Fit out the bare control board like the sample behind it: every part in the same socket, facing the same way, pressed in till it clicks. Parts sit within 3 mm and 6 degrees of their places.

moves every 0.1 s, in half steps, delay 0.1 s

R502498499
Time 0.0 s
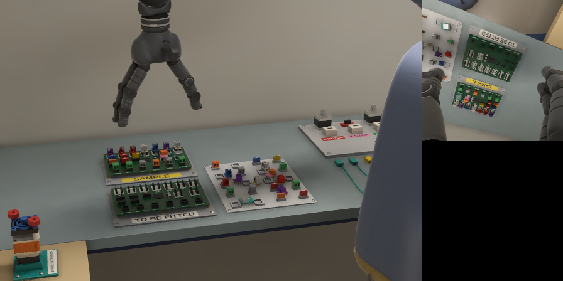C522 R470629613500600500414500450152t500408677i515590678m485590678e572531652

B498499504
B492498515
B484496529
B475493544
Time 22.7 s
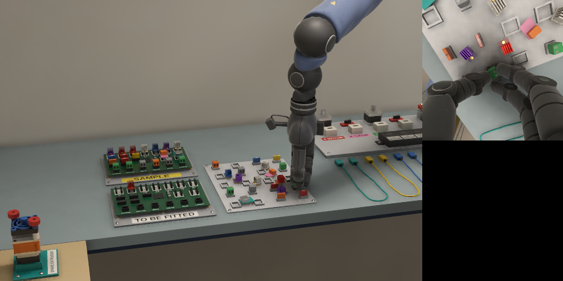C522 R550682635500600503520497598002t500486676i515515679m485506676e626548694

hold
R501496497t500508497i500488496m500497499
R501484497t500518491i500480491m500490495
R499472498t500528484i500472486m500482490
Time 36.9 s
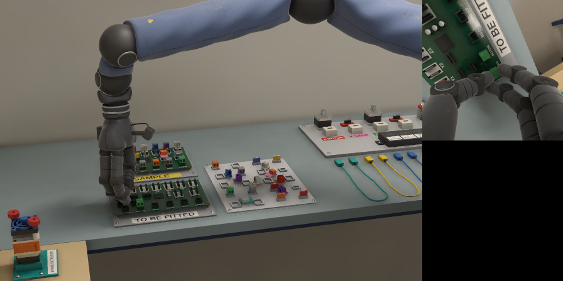C522 R448677605504599484468486406000t500491675i515516678m485498672e554572634

R502502499496496502500
R499504498
R498506496
R498506496
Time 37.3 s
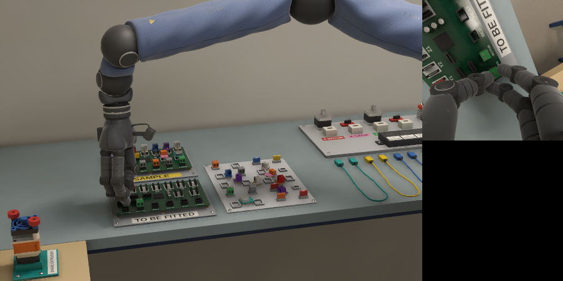C522 R448678605503598482470484406000t500490675i515516678m485498672e554573635

R501510497
R504512498
R504510498
hold
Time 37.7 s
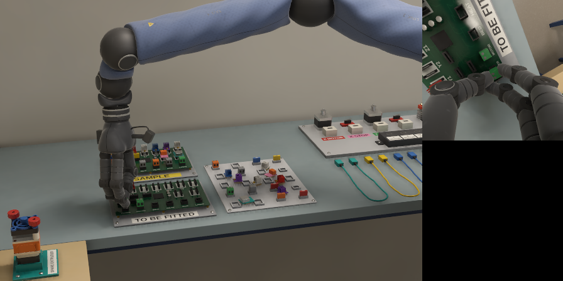C522 R448679605503598482470484406000t500491675i515516678m485498672e554574635

hold
hold
R502510495
R502514495
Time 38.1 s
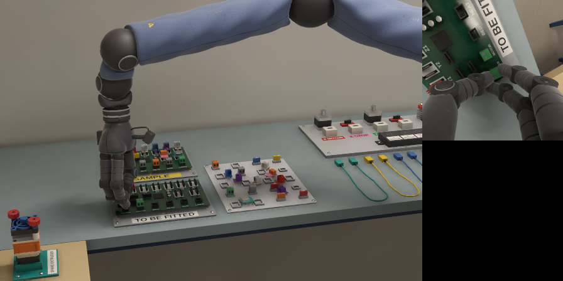C522 R448679605503598482470484406000t500491675i515516678m485498672e554574635

R502516495
R503514496t500524488i500467483m500488494
hold
Rt500528484i500471487
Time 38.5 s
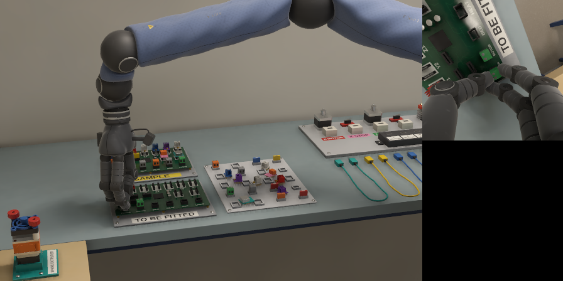C522 R448680605503598482470484406000t500491674i515516678m485498672e554575635

hold
hold
R500504496t500514493i500484494m500494497
R500496496t500499500i500499500m500499500
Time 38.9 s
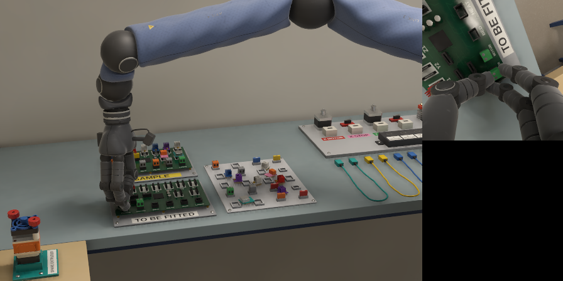C522 R448680605503598482470484406000t500492674i515517679m485499673e554575635

R502496495t500498500i500501499m500501500
R503494496t500497500i500502499m500503500
R503482496t500497500i500503499m500504500
R504470498t500497500m500505501
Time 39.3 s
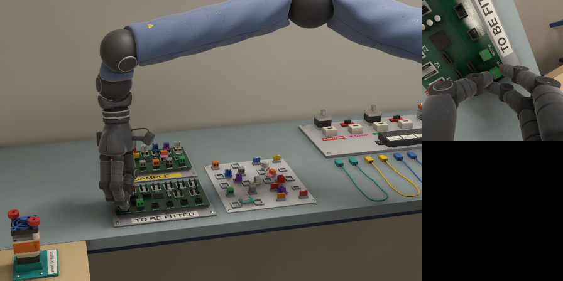C522 R448679605503598482470484406000t500488675i515520678m485500672e554574635

R514458502t500498500i500502500m500505501
R530456507503498501500t500496501i500499500m500511503
R555462517504498500500t500496501i500497500m500512504
R580472523505496502500t500496502m500511504e551464571
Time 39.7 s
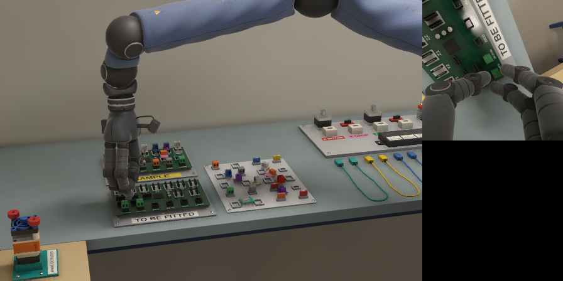C522 R454671606503599484471485405009t500484675i515520678m485510675e559567642

R601484533507496501500t500497501e569466591
R611490535507496501500m500504501e571474590
R615498535506496499500m500502501e574480586
R616498536506494499500
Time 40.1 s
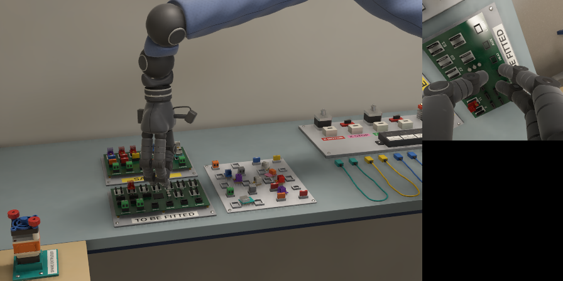C522 R476669614501599489474490404014t500481676i515518678m485517678e576560662

R616498536506494499500
R616498536509496500500
R615498535509496500500e577484562
R613500534506496499500e578486558
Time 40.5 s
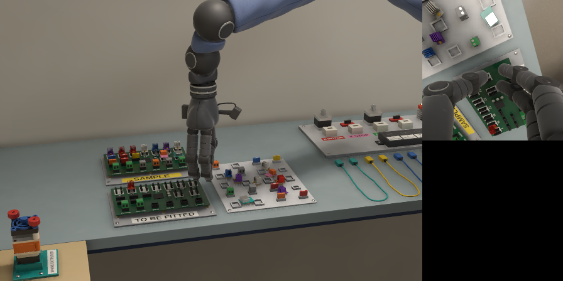C522 R500669622500600495478495403014t500481676i515518678m485517678e593556677

R602504530506496499500
R587510526506496499500
R561518519
R539522512
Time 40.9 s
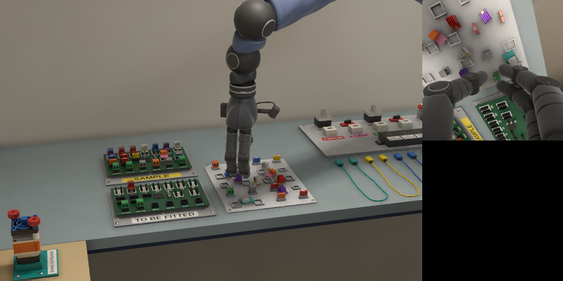C522 R518671628499600499480499402014t500481676i515518678m485517678e606555686

R520520504501498497500
R506512499
hold
R501498497
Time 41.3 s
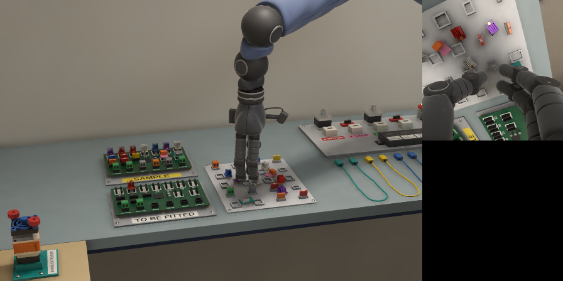C522 R520675629500600499481499402014t500481676i515518678m485517678e607557688

hold
hold
R499508498502504499500
R499518498
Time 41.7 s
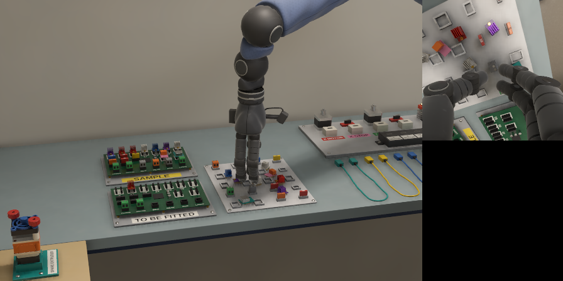C522 R520675629500600500480500402014t500481676i515518678m485517678e606557688

R498526496502504499500
R499524498e492514502
R501520497e495512503
R501516497e497512504
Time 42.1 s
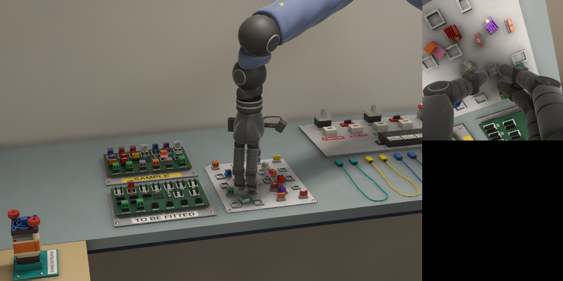C522 R520681629501600500478500402014t500481676i515518678m485517678e604559687

R501512497
R501506497
R501502497
hold
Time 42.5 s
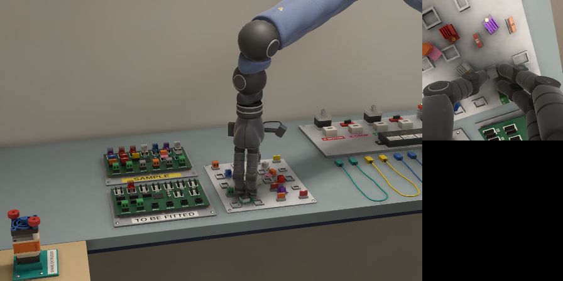C522 R520683629501600500478500402014t500481676i515518678m485517678e604561687

hold
Rt500503500i500496500m500496500
Rt500504500i500495500m500495500
Rt500504500i500495500m500495500
Rt500504500i500495500m500495500
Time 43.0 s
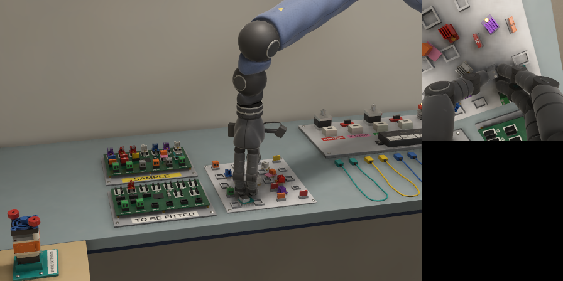C522 R520683629500600500478500402008t500484676i515515678m485514678e604561687

Rt500499500i500500499m500495500
Ri500500499m500495500
Rt500503499i500496499m500499499
Rt500507498i500494499m500498498
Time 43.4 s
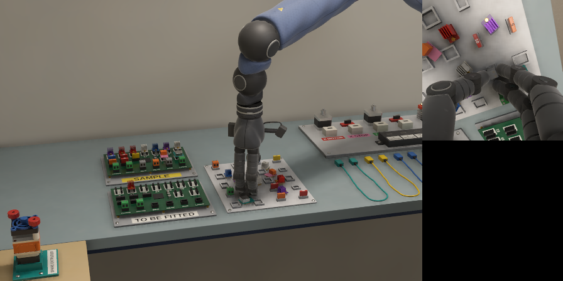C522 R520683629500600500478500402006t500483677i515515678m485509678e604561687

Rt500510497i500492498m500497498
Rt500508497
Ri500491497
hold
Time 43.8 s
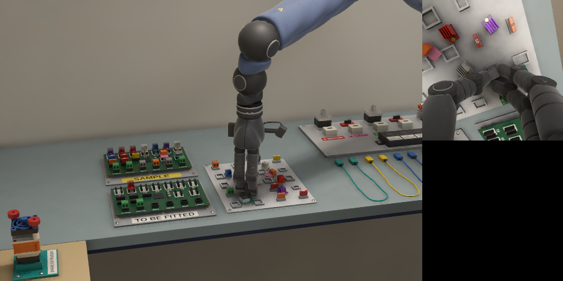C522 R520683629500600500478500402001t500487676i515515679m485506676e604561687

hold
R501484497t500514494i500484494m500493497
R499472498t500524487i500476489m500485492
R499462498500498500500t500530483i500470485m500481490
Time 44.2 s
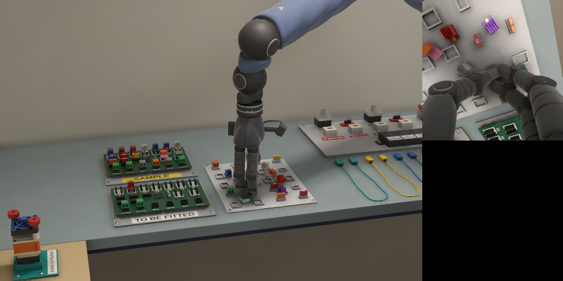C522 R520680629500600500478500402000t500489675i515515679m485501674e604559687

R498458496500494500500
R488454493499478498500i500468484
R475454486497460499500e488468477
R461466479496440497500e472470467
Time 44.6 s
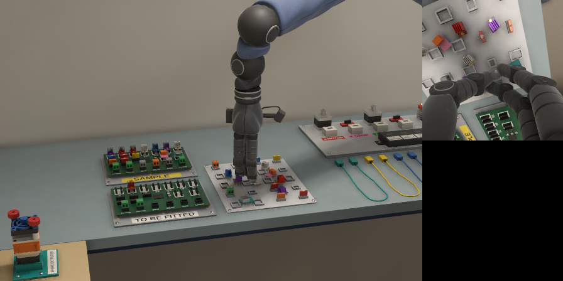C522 R517672628501600499494499400000t500490675i515515679m485499673e604554685

R453478476496424497500e460476460
R447492475498416496500e449482451
R446498473498414496500e447482446
R446498473498412496500e446482440
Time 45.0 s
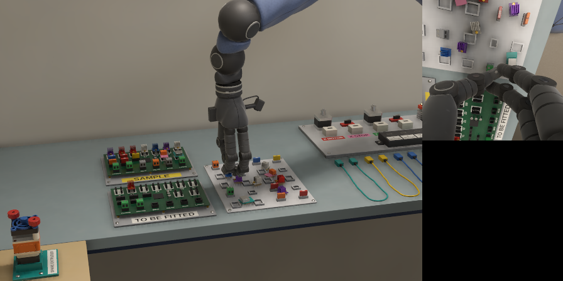C522 R507670623505600498550496413000t500490675i515515679m485499673e594549674

R447496475498412496500e446480435
R446496473499412498500e446478431
R446496471499410498500e445476425
R448498472501410497500e447478419
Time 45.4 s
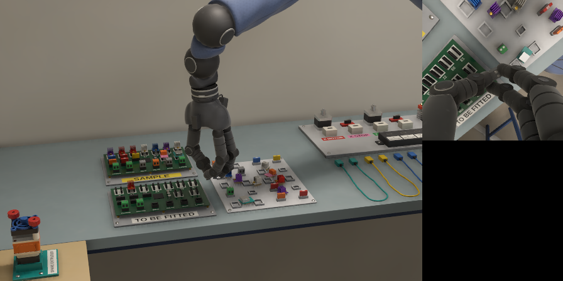C522 R495670618508600501592493461000t500490675i515515679m485499673e583543659

R446498473503412496500t500526485i500467483e449480416
R446496473503412496500e453480414
R448496472503412496500e458480416
R449496474504412498500e464482418
